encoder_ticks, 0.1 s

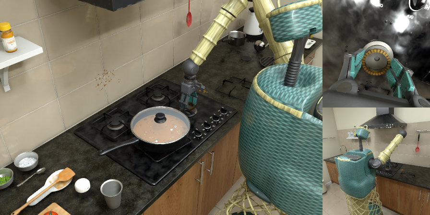R joints 135 22 29 125 -65 -39 68, 592 -122 46, 1 1 -100, 1 100 1, 70. Torso joints 629. Base. Camera -261 1117 1098, 53 -62 -58, -77 -64 -1
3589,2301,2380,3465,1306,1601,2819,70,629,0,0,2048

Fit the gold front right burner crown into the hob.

3585,2301,2380,3465,1300,1603,2823,60,629,0,0,2048
